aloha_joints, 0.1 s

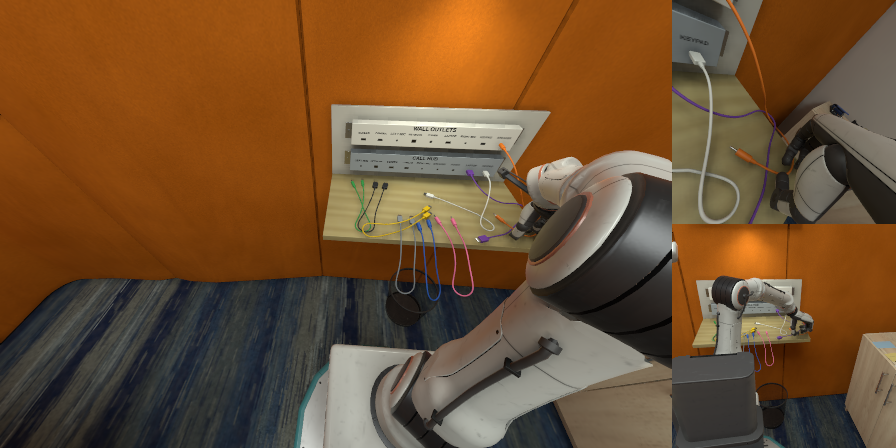R joints 37 4 114 -45 38 45, 495 -387 882, 1 -3 -100, 41 -91 3, 4, tips 24 48 155, 26 85 156, 9 62 106, -14 57 94, -30 55 84. Torso joints 353. Base. Camera 20 160 1419, 67 5 -74, 7 -100 0
[0.638, 0.068, 1.983, -0.787, 0.658, 0.781, 0.03, 0.024, 0.048, 0.155, 0.026, 0.085, 0.156, 0.009, 0.062, 0.106, -0.014, 0.057, 0.094, -0.030, 0.055, 0.084, 0.353, 0.000, 0.000, 0.000]

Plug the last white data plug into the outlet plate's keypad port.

[0.637, 0.044, 1.963, -0.762, 0.701, 0.726, 0.03, 0.025, 0.049, 0.155, 0.026, 0.084, 0.156, 0.009, 0.062, 0.106, -0.014, 0.057, 0.094, -0.030, 0.055, 0.084, 0.353, 0.000, 0.000, 0.000]
